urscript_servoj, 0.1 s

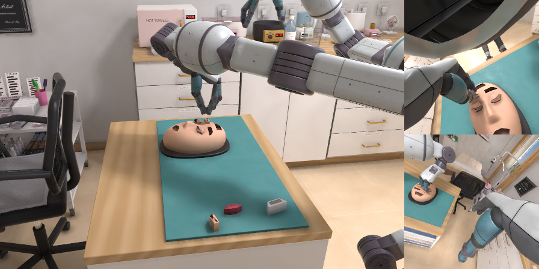R joints 36 81 49 112 88 -104 16, 515 -587 1157, 0 0 -100, 100 0 0, 119, tips 21 -14 152, 30 130 154, 6 130 155. L joints 135 -24 -109 23 141 -115 -119, 734 -270 932, -2 11 -99, 99 14 0, 0, tips 21 -50 153, 30 -65 155, 6 -65 154. Torso joints 281. Base. Camera 733 819 1371, 1 -90 -44, -100 -1 0
servoj([0.6347, 1.4196, 0.8530, 1.9495, 1.5328, -1.8065, 0.2705]) # right
rq_move(0) # right
set_thumb([0.021, -0.014, 0.152]) # right
set_index([0.030, 0.130, 0.154]) # right
set_middle([0.006, 0.130, 0.155]) # right
servoj([2.3544, -0.4140, -1.8941, 0.3973, 2.4695, -2.0116, -2.0731]) # left
rq_move(255) # left
set_thumb([0.021, -0.050, 0.153]) # left
set_index([0.030, -0.065, 0.155]) # left
set_middle([0.006, -0.065, 0.154]) # left
set_torso([0.281])
set_base([0.000, 0.000, 0.0000])

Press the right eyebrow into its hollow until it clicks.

servoj([2.3660, -0.4122, -1.9165, 0.4025, 2.4989, -2.0106, -2.0742]) # left
set_thumb([0.022, -0.054, 0.152]) # left
set_index([0.029, -0.061, 0.154]) # left
set_middle([0.006, -0.063, 0.154]) # left
set_base([0.000, 0.000, -0.0002])
